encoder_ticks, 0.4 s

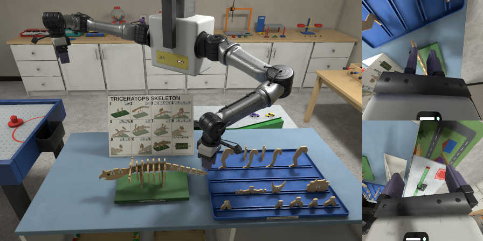R joints 106 68 -90 108 -80 102 -116, 463 -388 420, 0 0 -100, -40 -91 0, 94. L joints 76 71 -93 99 83 -74 -57, 472 451 168, 0 0 -100, 100 6 -1, 24. Torso joints 453. Base. Camera 1126 765 813, -70 -47 -53, -56 83 0
3253,2825,1027,3272,1142,3211,731,94,2912,2856,986,3179,2991,1201,1397,24,453,0,0,2048

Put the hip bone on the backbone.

3253,2824,1026,3272,1141,3211,732,94,2864,2967,990,3165,3003,1253,1472,24,453,0,0,2048
